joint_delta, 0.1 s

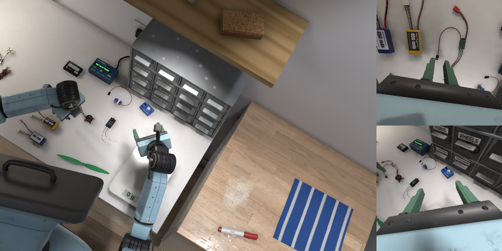R joints 25 -3 -13 97 -152 74 -33, 557 -25 104, 56 57 -60, 76 -65 8, 78. L joints 51 39 -56 95 -126 102 123, 473 257 45, 4 12 -99, 98 -18 2, 22. Torso joints 228. Camera 31 -223 1479, 41 5 -91, 49 -85 17

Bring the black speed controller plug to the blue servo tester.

L496500498498497494498500
